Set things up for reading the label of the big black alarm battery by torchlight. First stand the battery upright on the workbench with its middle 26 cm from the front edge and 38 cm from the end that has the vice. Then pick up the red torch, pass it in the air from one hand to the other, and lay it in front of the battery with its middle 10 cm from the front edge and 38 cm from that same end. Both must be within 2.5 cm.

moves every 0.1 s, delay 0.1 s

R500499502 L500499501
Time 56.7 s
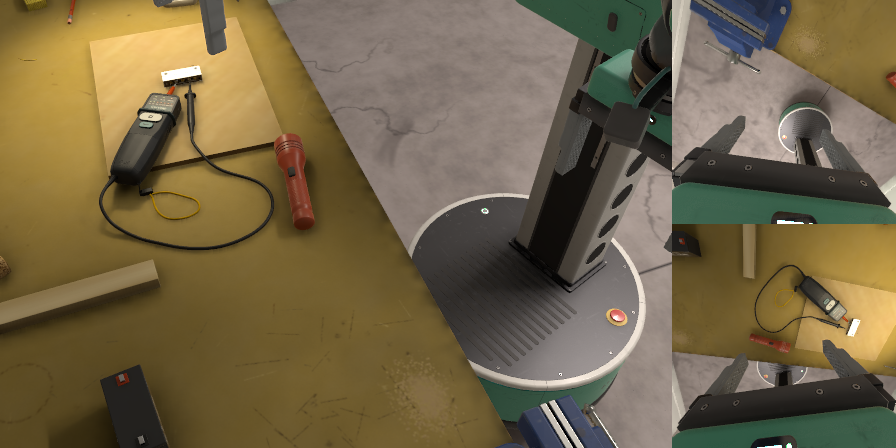C549 R454614420500600500438500579110e466570512 L560618357500600499438500578110e653577343

L492503500499501502500
L478508497497501505500
L464514493495502507500
L453519491493503509500
L448522490493503511500e469502497
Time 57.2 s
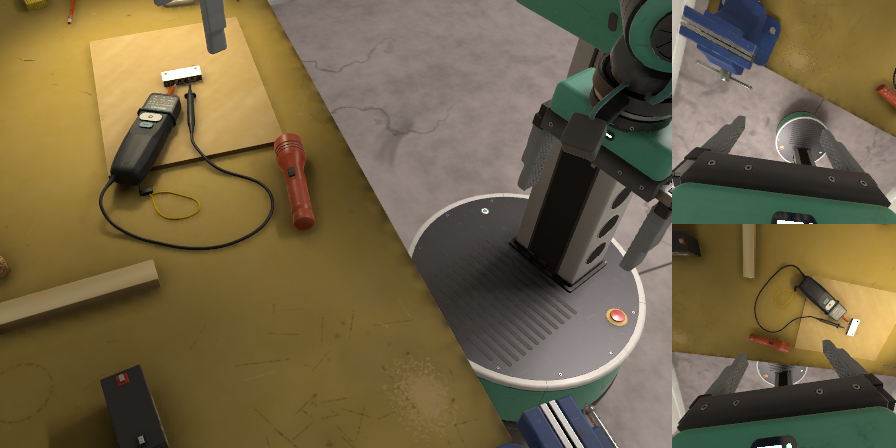C549 R454614420500600501438500579110e466570512 L549623354492600495440500580110e647577342

L447522490493503512500e469502498
L448520490492503512500
L448521490492503512500
L447521490492503512500
L447521490493503512500e466510501
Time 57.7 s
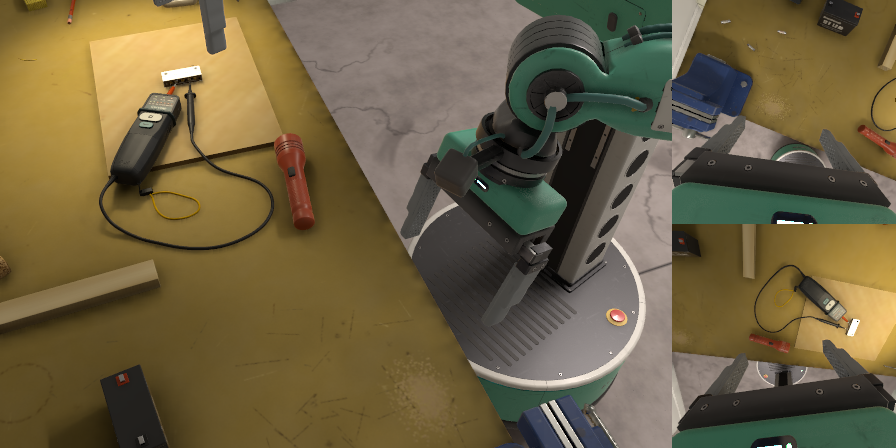C549 R454614420500600500438500579110e466570512 L520635348471594483444498583110e630580341

L447521490493503512500
L448520490492503512500
L455517491493503511500
L464513493495502509500
R502499501 L478507496496501506500
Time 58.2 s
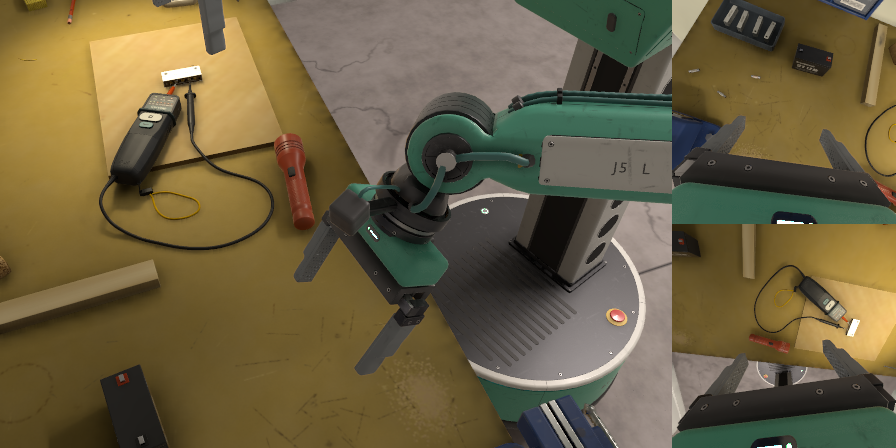C549 R454614420500600501438500579110e466570512 L493646343453584474450498586110e613587342

L492502499
hold
hold
hold
hold
hold
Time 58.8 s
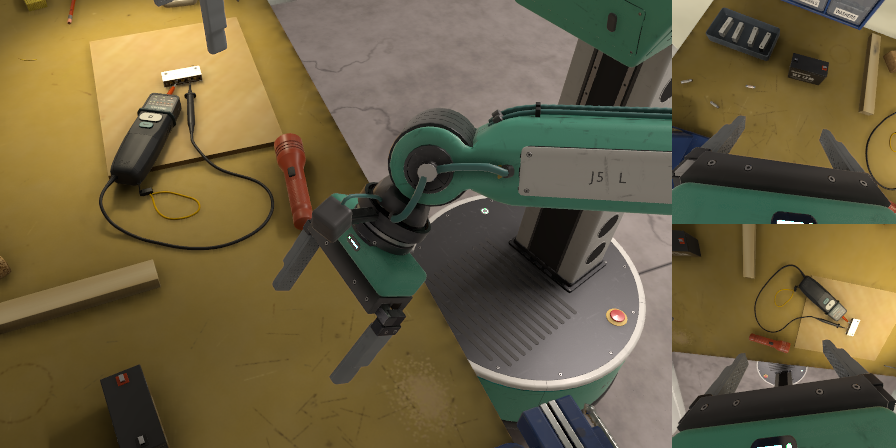C549 R454614420500600500438500579110e466570512 L489647342449582473450498587110e610589342

hold
L501498502
Le498497501
hold
hold
L489504499499501502500
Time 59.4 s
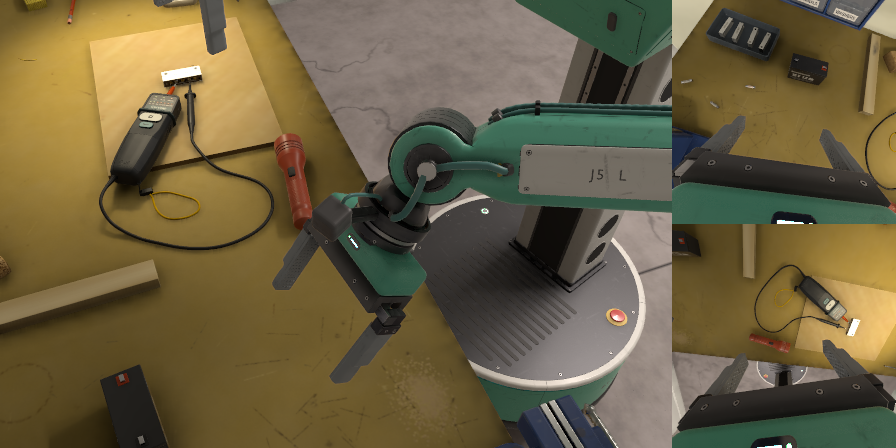C549 R454614420500600500438500579110e466570512 L489647342449582472450498587110e610588343

L477508496497502505500
L465513494495502507500
L459516493494502509500
L456516493494503509500e468519511
L458515493494503509500e467517513
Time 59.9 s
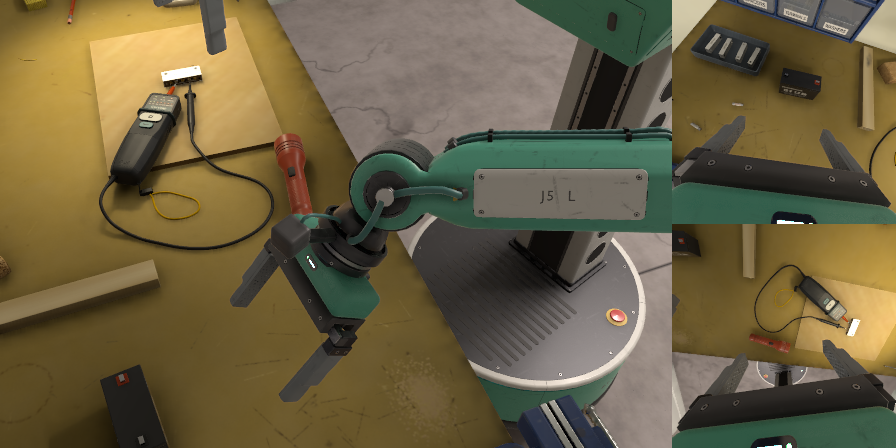C549 R454614420500600501438500579110e466570512 L477652340442576470453499588110e600594345

L466511495495502508500
L476508497496502506500
L487503498498501504500
hold
hold
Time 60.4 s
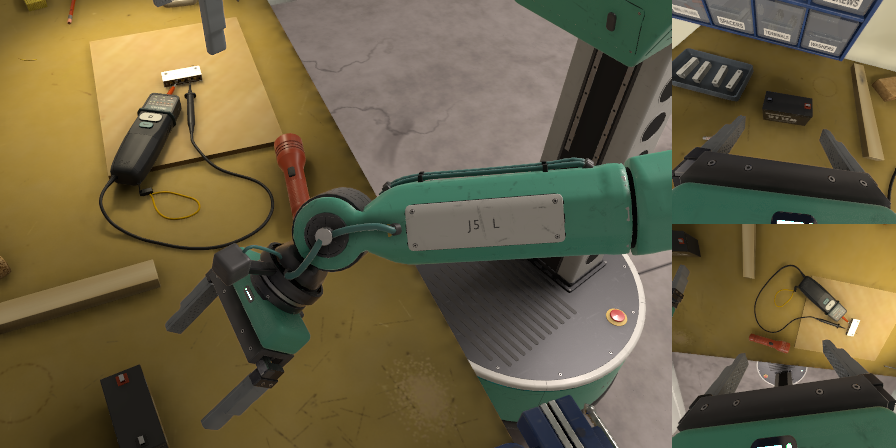C549 R454614420500600500438500579110e465570512 L459659337431565467457500590110e588601349

hold
hold
hold
L489508498
L476518495500500501500
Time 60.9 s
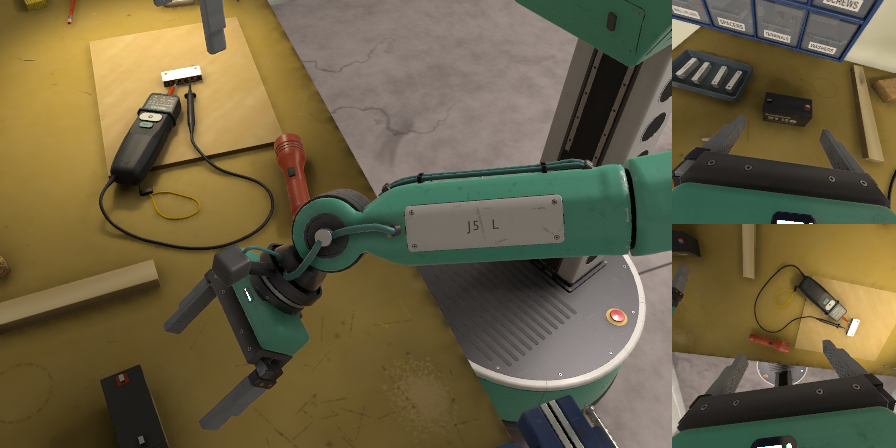C549 R454614420500600500438500579110e466570512 L458659336431565467457500590110e588601349

L468526491
L468528487
L474523488
L483515492
L493506496
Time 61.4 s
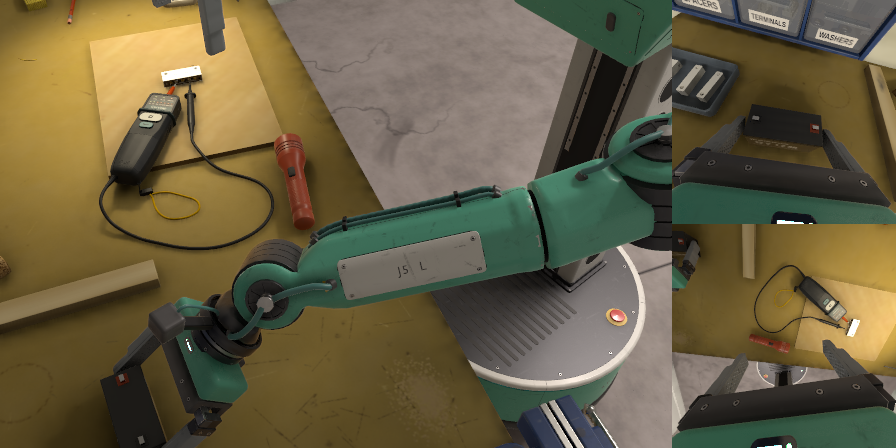C549 R454614420500600501438500579110e466570512 L442673331431564467457499590110e572613360

hold
hold
L501498501500500501472
Le495500504
hold
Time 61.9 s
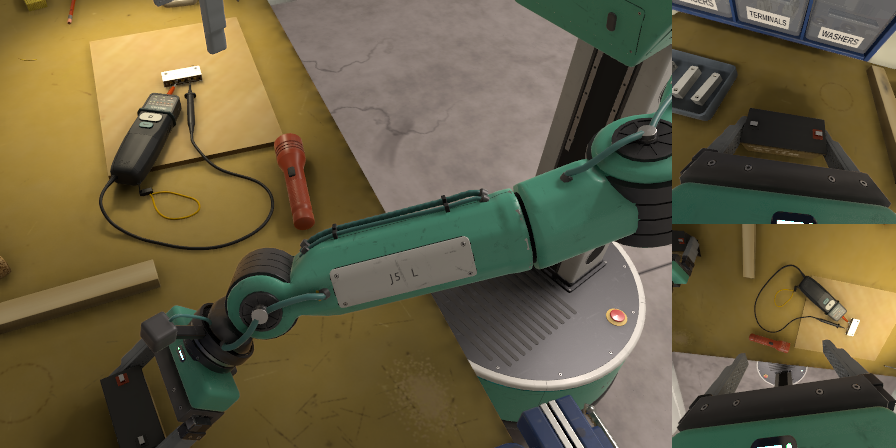C549 R454614420500600500438500579110e465570512 L441674330430564467457499590097e570615363

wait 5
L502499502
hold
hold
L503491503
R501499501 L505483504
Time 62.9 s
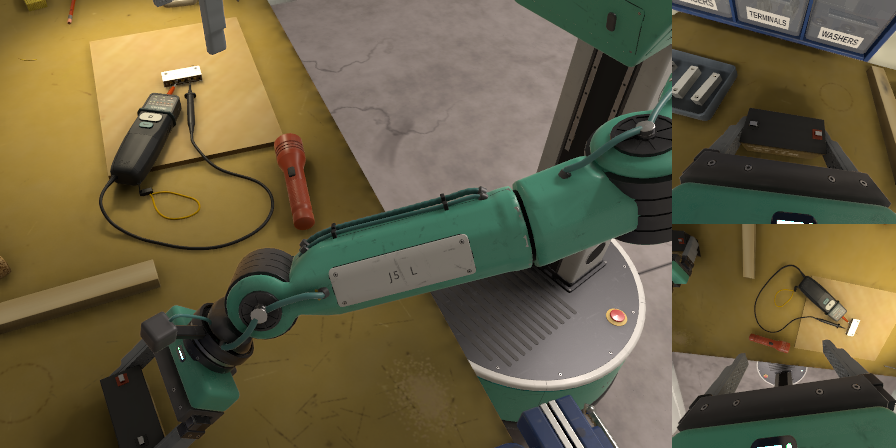C549 R454614420500600500438500579110e465570512 L441674330430564467457499590098e569614363

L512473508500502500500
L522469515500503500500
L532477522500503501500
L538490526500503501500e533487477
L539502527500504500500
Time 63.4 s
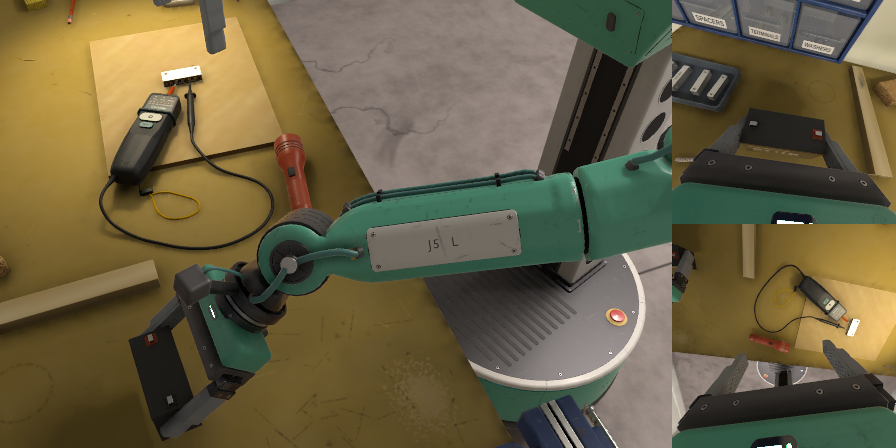C549 R454614420500600500438500579110e465570512 L451664337429564470460499592098e580606354

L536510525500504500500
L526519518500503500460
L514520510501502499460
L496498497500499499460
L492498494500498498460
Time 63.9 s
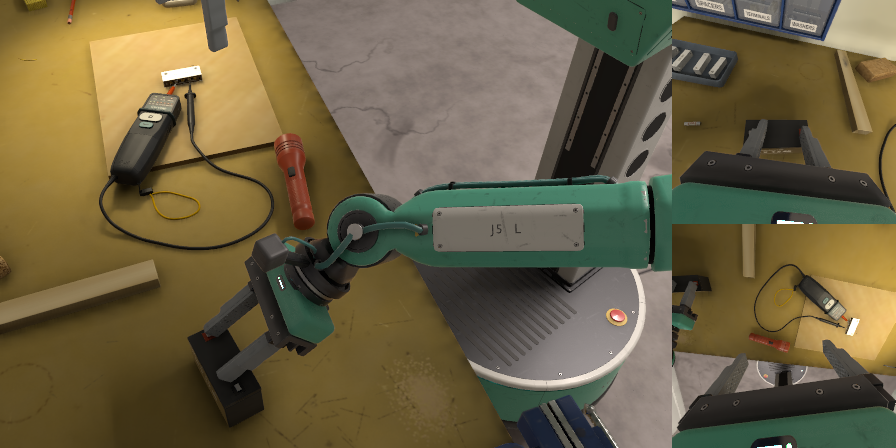C549 R454613421500600500438500579110e466570512 L464665346426562473465499594038e594606347

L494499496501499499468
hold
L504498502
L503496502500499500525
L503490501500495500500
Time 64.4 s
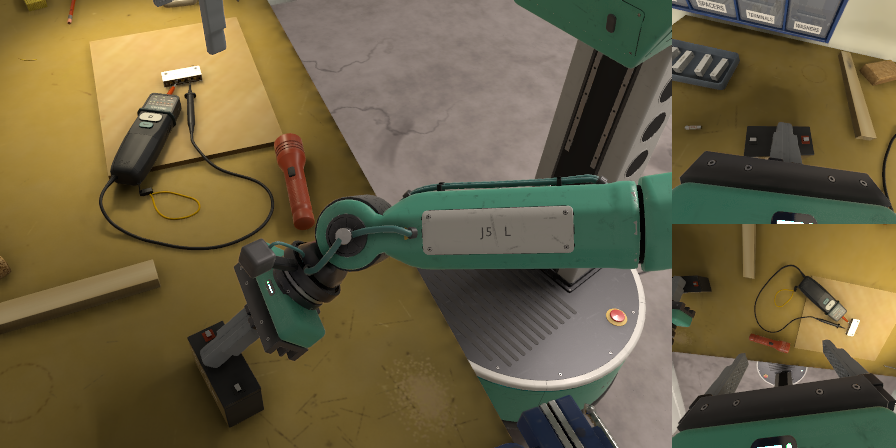C549 R454614420500600500438500579110e466570512 L462665344427563472464499593000e592605347

L504486501500491499540
L506488501500489499540e494494503
L506493501500490500540e494495503
L504496501500494500540e494499503
L502499501500498500540
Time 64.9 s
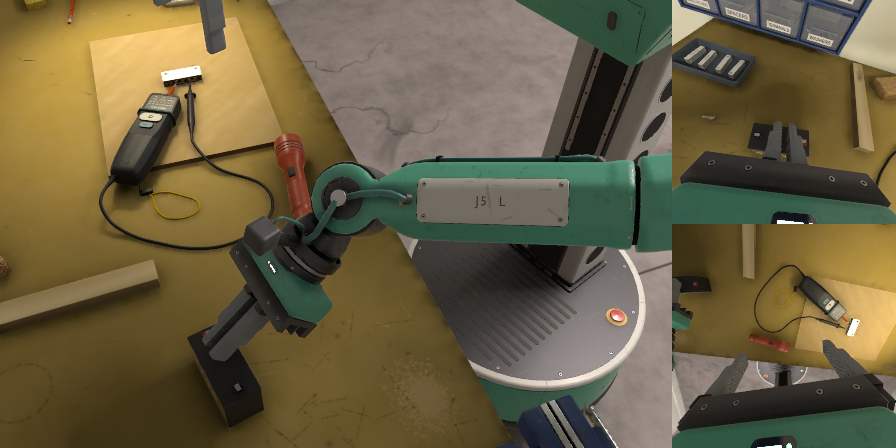C549 R454614420500600500438500579110e465569512 L464660345433563461449499586019e591603348

L501500500500500500540
L501498500500500500540
L501498501500500500540
L501499501500500500522
hold
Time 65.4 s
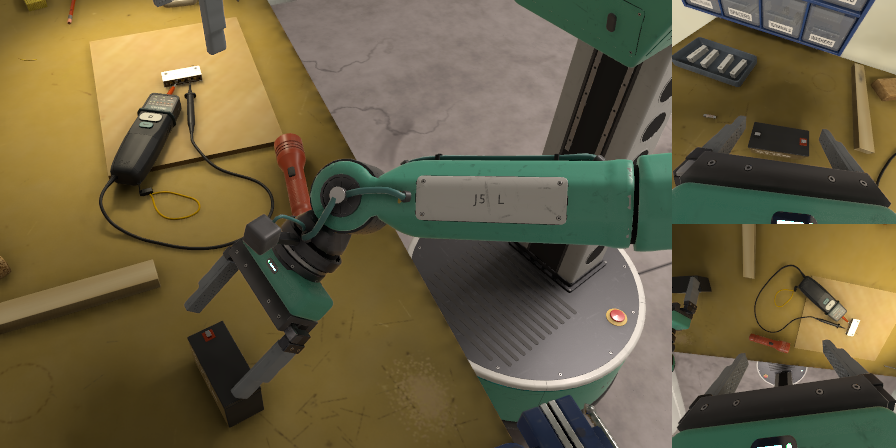C549 R454614420500600500438500579110e466570512 L464660345433564461449499586110e591603348

hold
hold
hold
L500508501
L499518500
L499525499500500499500
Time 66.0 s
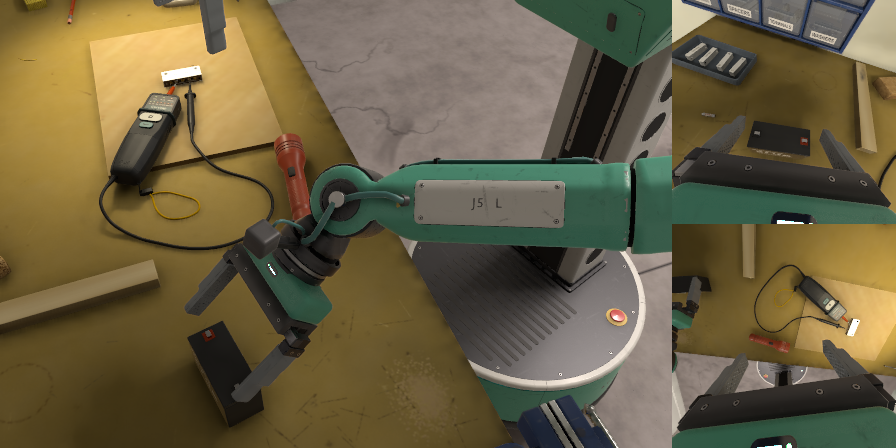C549 R454614420500600500438500579110e466570512 L464663345434564461449499586110e591604348

L499526499e491513505
L500522501
L500515501
L501507501
hold
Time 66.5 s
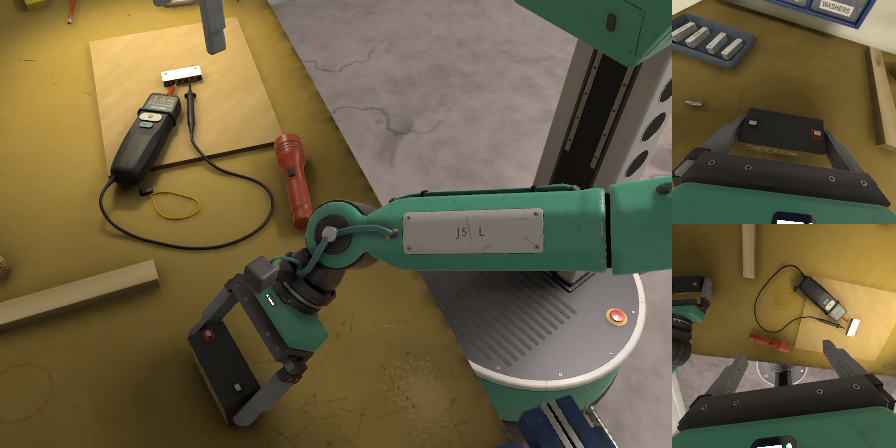C549 R454614420500600500438500579110e466570512 L463674344434564461449499586110e588610350

L501499500
L501499500500500500473
hold
hold
hold
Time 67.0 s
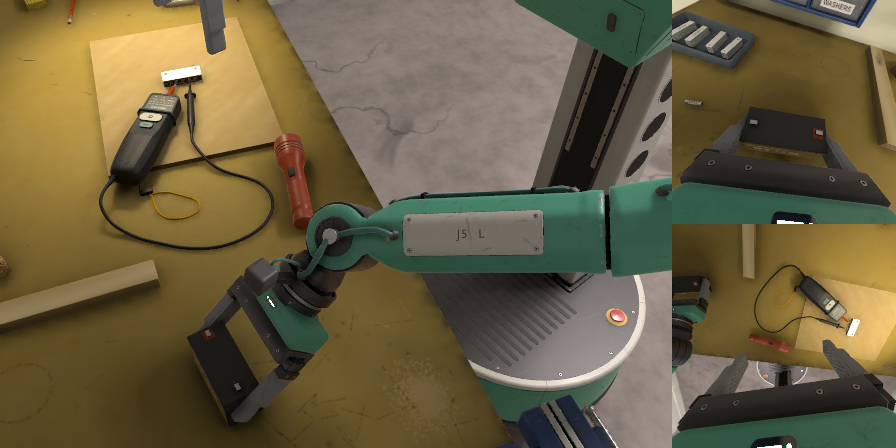C549 R454614420500600500438500579110e466570512 L463674344434564461449499586098e588611350

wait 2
L501493501500501500500
L501488502500503500500
L503485505500508500500
L505488509500511501500
L506493509500511501500
L505499507500509500500
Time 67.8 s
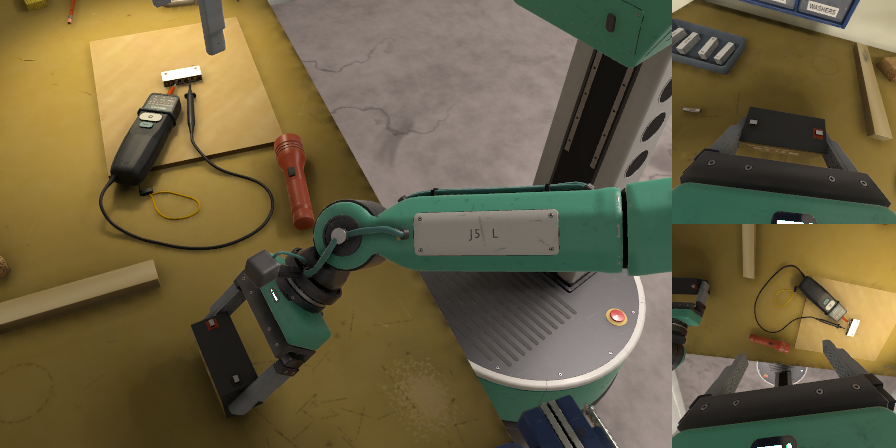C549 R454614420500600501438500579110e466570512 L464671346431565468458499591098e592608348

hold
hold
L502498501499500501500
hold
hold
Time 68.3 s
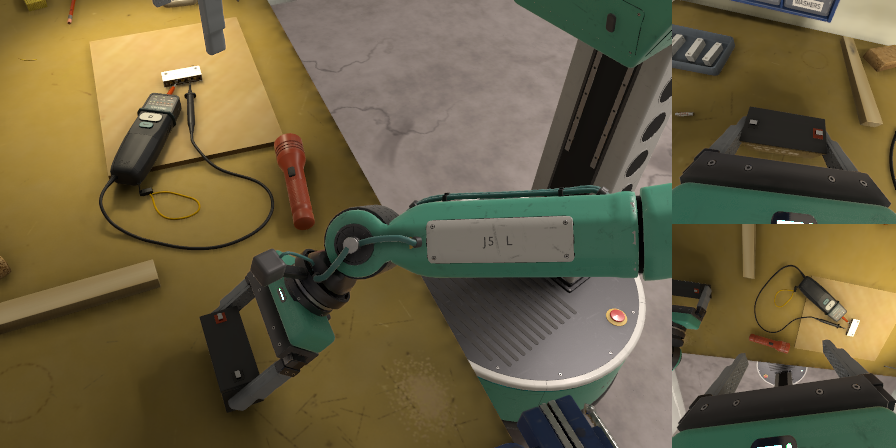C549 R454614420500600501438500579110e466570512 L465671347428564474465500594098e594608347

Re500503496 L501503501500500500500e494501503
L501508501e493503503
L501507502
L501503501500500500513
L501500501
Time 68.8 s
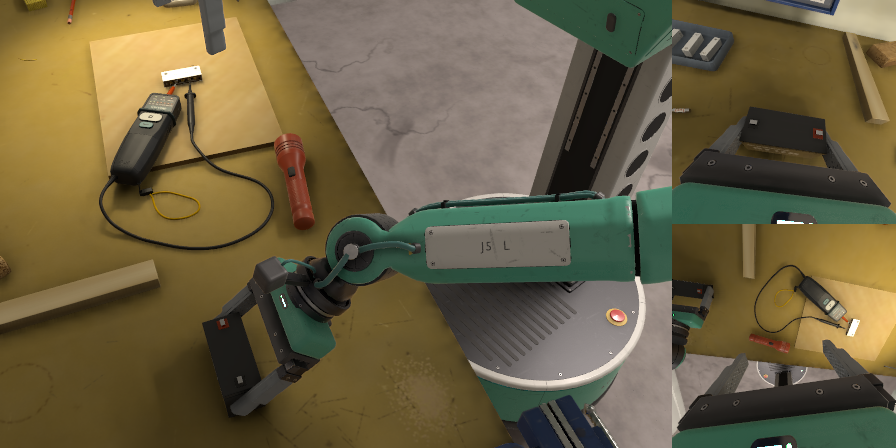C549 R454614420500600500438500579110e465570512 L465674347428564474465500594098e593609347

hold
hold
hold
hold
hold
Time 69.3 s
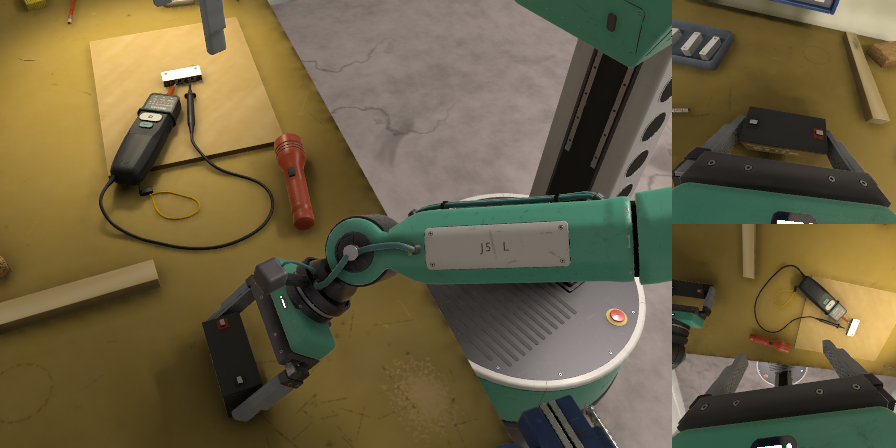C549 R454614420500600501438500579110e465570512 L465675347428565474465500594110e593609347

hold
R504502502499505499497 L510491504
R507507502499510497493 L520482508
R510511503498514496500 L528474512
R511513502498517495495 L532471516500501499494
R512514503498518494500 L531472523500504496500e521478493
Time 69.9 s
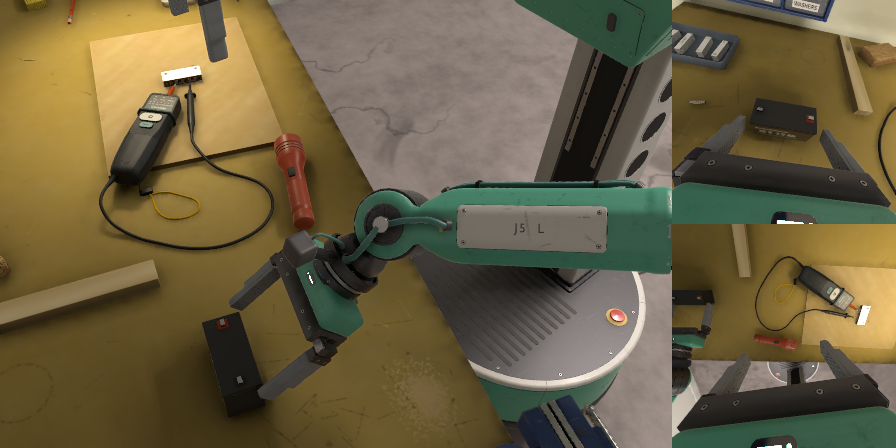C549 R457618421505600498452504588098e464572514 L474667351428565474465500594110e600606344

R511514503498519494496 L526476531501508492485e513471497
R511514503498519495500 L522480537501511489500e504470501
R511514503498518495495 L519483541501512488492e499473503
R511514502497518494500 L519484543502512487500
R511514502497518494496 L520483542502512487491
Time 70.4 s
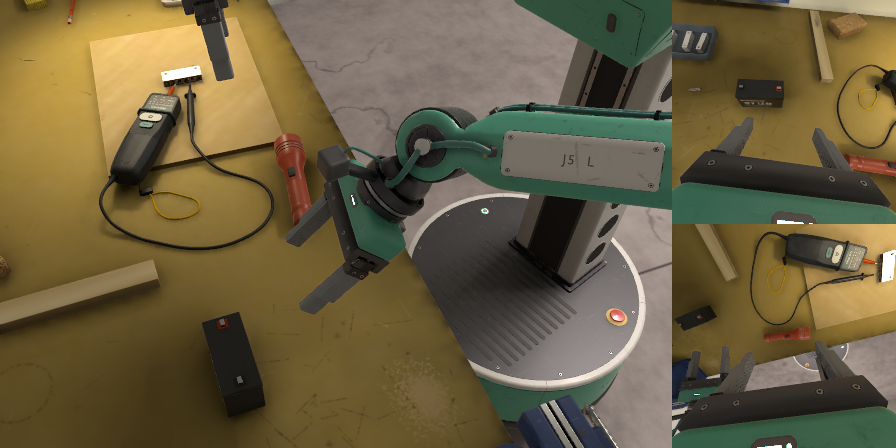C549 R462625422512599492483510598089e462576519 L486656366435574484480503598087e607592343

R511514502498518494500e497506509 L520483542502513487500
R511513502498519495496 L520483542502513487492
R511513502498519495500 L520482541501513488500
R511515502498518495495 L519483540501512488496e489483508
R512517502497518494500 L515486532501509490500e489486508
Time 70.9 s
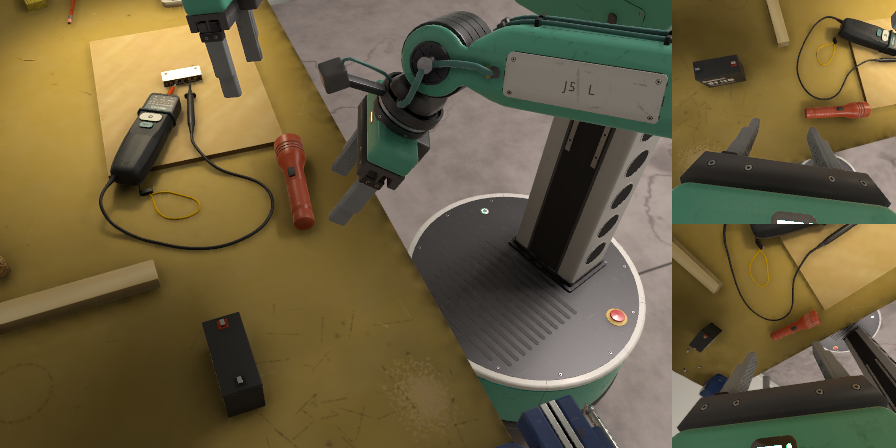C549 R468634422518597482523514596076e460580525 L498646390454589500506502600066e605581345

R514519503497518494496 L511490524501507493500e491491506
R514520503498518495500 L507495513501504496500e494498503
R514519502498518495495
R513518502498519494500
R512518502498519494500
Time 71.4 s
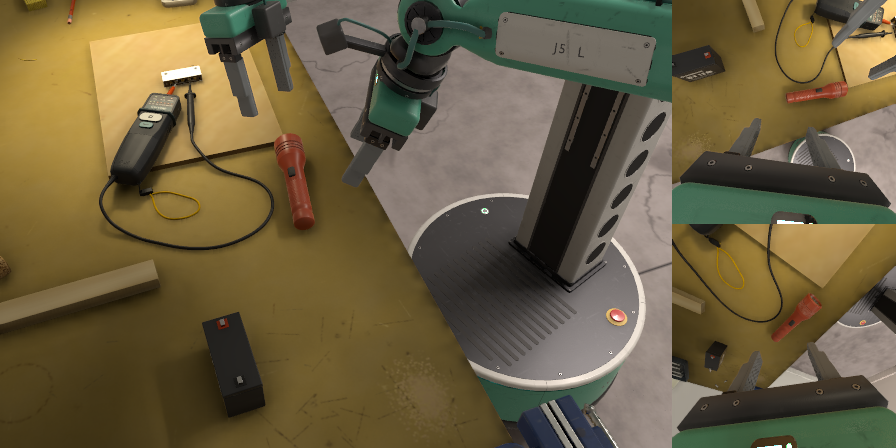C549 R475645423520594471555514582067e459584532 L502643399463593505514500599066e602577348

R510517502498518495500e499504506
R509515502498518495500e499503506
R508513501498518494500e499505505
R507513501498519494500e499505505
R505511500498519495500e500502503
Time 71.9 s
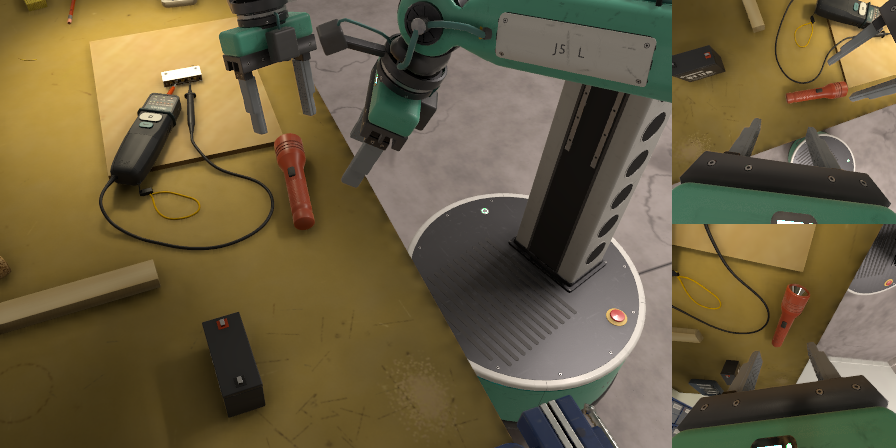C549 R480654424518590461582509557067e458587536 L502643399463593505514500599066e602577348

R505509500498518495500
R503508500498518495500
R502507500498518495500
R501507501498514496500
R500506500498510497500
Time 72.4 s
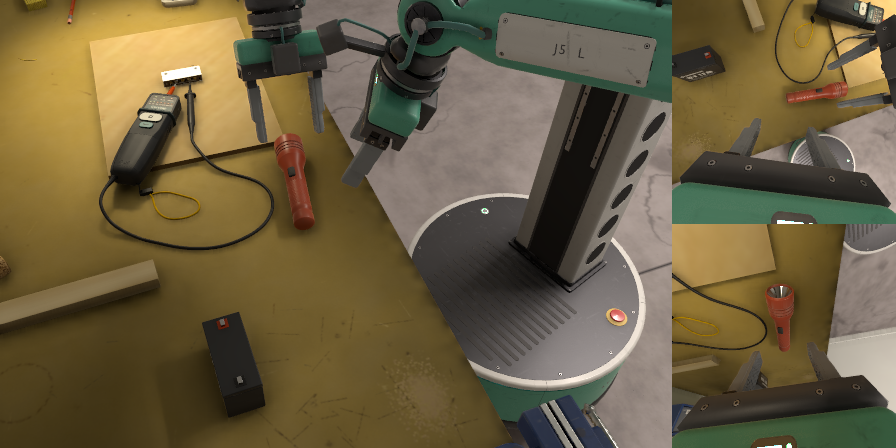C549 R481659424511587453596502526067e458587538 L501643399463593505514500599066e602577348

R500503500499506498500
hold
hold
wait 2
R502498501
hold
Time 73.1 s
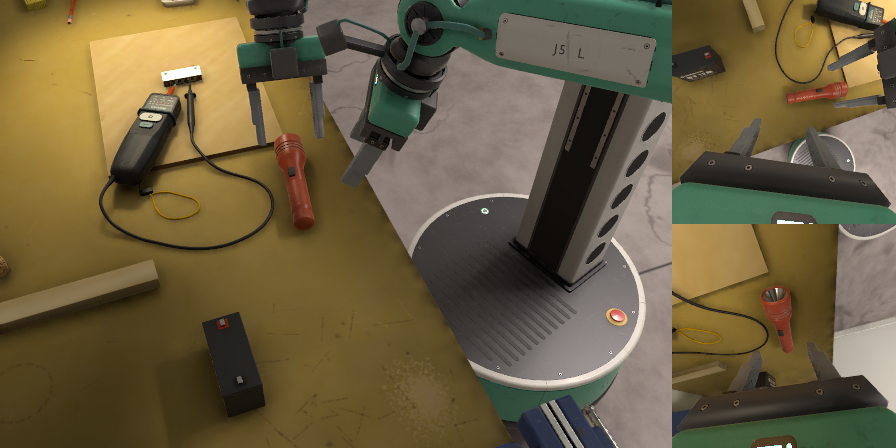C549 R481661424510586451598500519067e458588539 L501643399463593505514500599066e602577348

hold
hold
R502511498500500501491
R503523495500500501480
R503532493e498513483
R503534493500500500495
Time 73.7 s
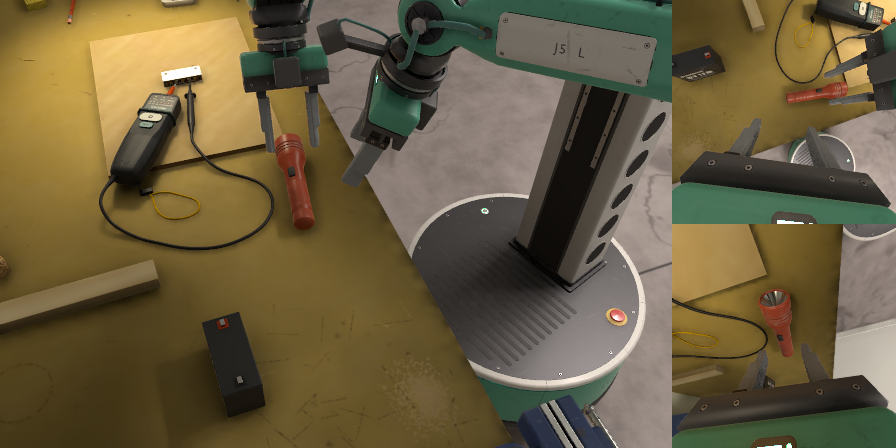C549 R481665423509587451598500519047e458590537 L502643399463593505514500599066e602577348

R503528494
R502519496500501500500
R501509499
hold
hold
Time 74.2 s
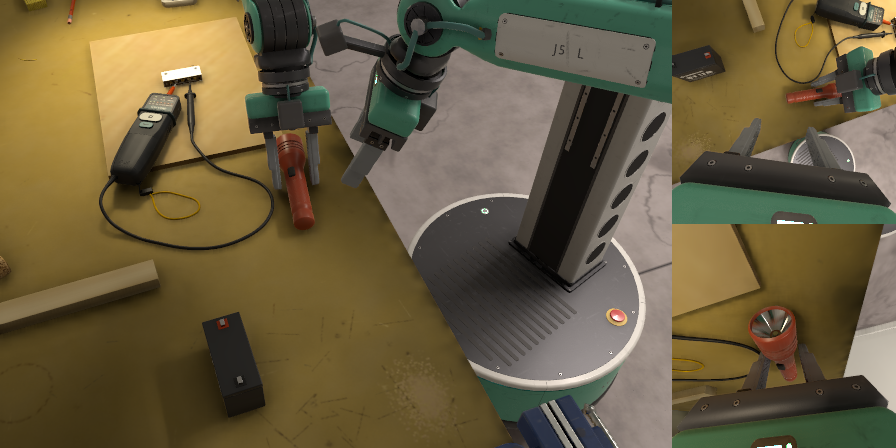C549 R482679420509587451598500519042e457596531 L501643399463593505514500599066e602577348

R501499500500500500472
R501499500
hold
hold
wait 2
R501492501500499500500
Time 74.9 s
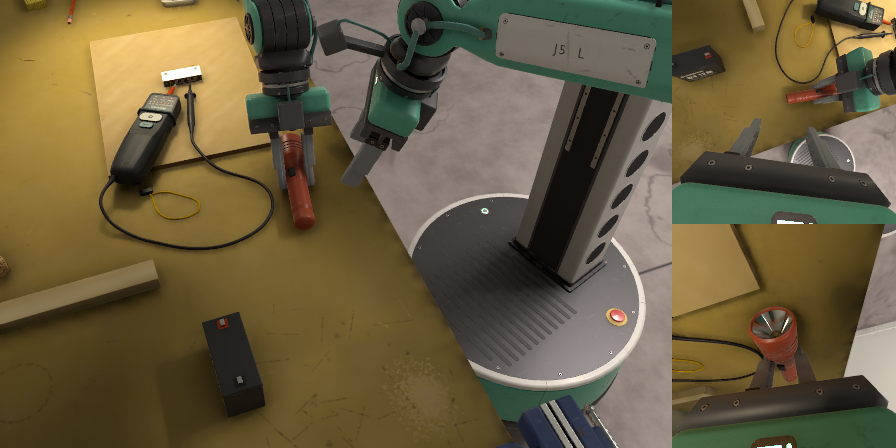C549 R482679420509587451598500519028e457596531 L501643399463593505514500599066e602577348

R502485501500496500500
R502480501500490500500
R503479501500485501500
R503481500500482501500
R503483499499481500500e500502497
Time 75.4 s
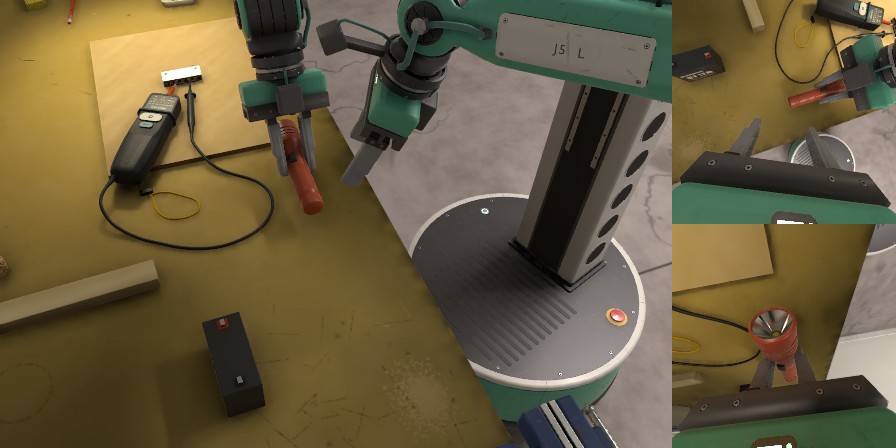C549 R483672420515587453595500532028e457594533 L501643399463593505514500599066e602577348

R503486497499481499500
R503487495500481500500
R503487492500481501500
R502488489500481500500
R502489486500481500500
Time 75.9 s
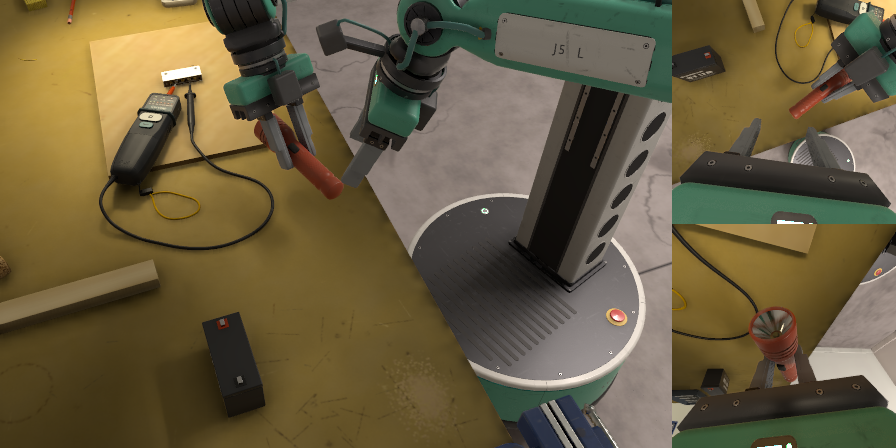C549 R484664417533587463575500566028e457596529 L501643399463593505514500599066e602577348

R501490484500481500500
R502490484500481500500
R502491485499482501500
R501492486499482501500
R501492486500481500500
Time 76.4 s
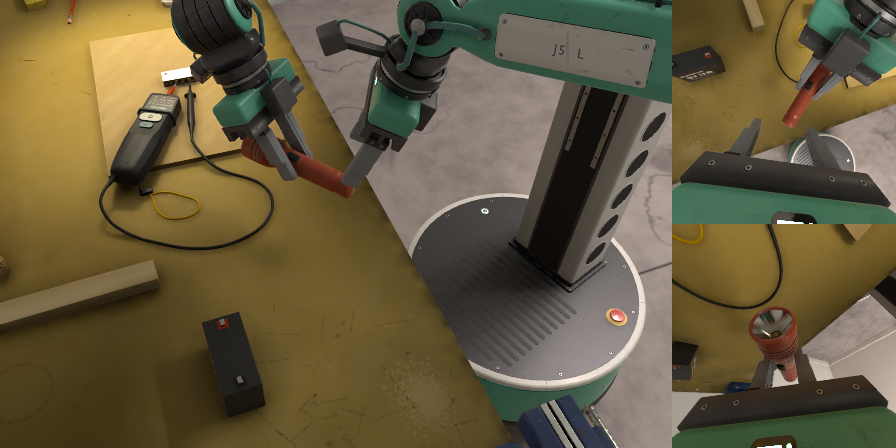C549 R484660409544587476547500588028e459600516 L501643398463593505514500599066e602577348

R501492485500481500500
R501493486500482501500e511499466
R501493489500485500500
R500493493500489500500 L501498501
R500496497
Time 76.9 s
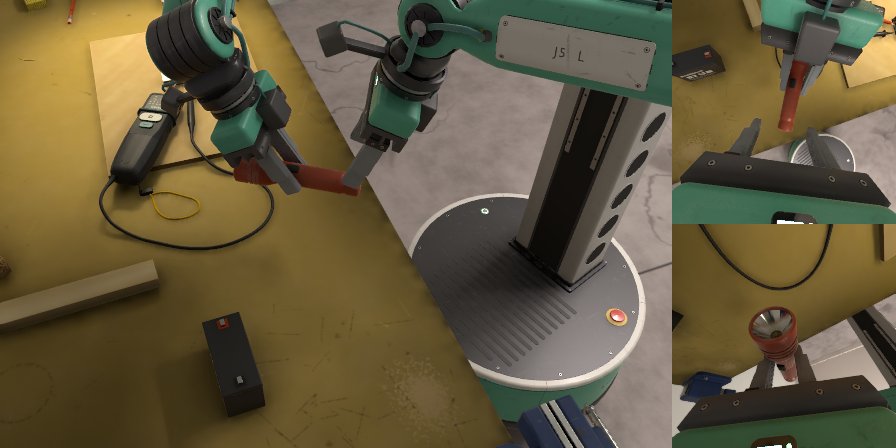C549 R484657401550586492516500599028e463600500 L502643398463593505514500599066e602578348

hold
R500499502499500500500
hold
hold
L496509502
